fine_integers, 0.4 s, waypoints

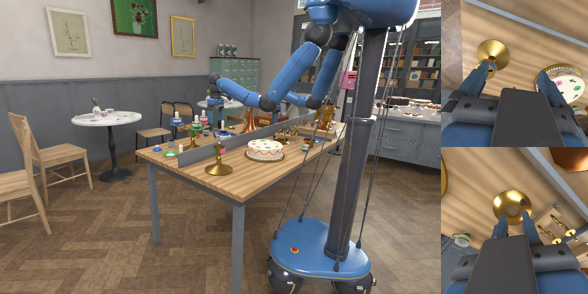R 477 -341 161, -1 3 -100, 67 -74 -2, 30. L 578 273 260, 0 0 -100, 0 -100 0, 94. Base. Camera -250 1402 555, 55 -78 -31, -82 -58 1
47732,-34123,16111,-29074,-11146,-48,2971,57753,27318,25973,31414,1,25,9400,0,0,0

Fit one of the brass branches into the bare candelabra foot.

47158,-45542,14984,-25780,-17398,-292,2972,57742,27323,25971,31418,1,25,9400,-5,1,0
